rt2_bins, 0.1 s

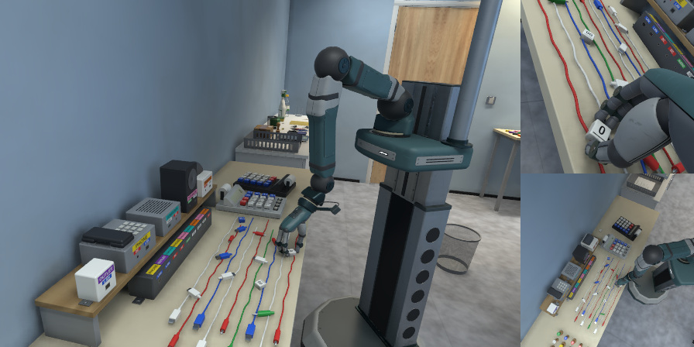R 465 139 816, 1 9 -100, 99 17 3, 24, tips 15 26 124, 24 65 126, 7 65 126. Base. Camera 846 963 1373, -29 -90 -32, -96 29 5

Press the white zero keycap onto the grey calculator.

0 128 128 128 128 128 128 213 128 129 128 128 127 128 128 127 128 128 128 128
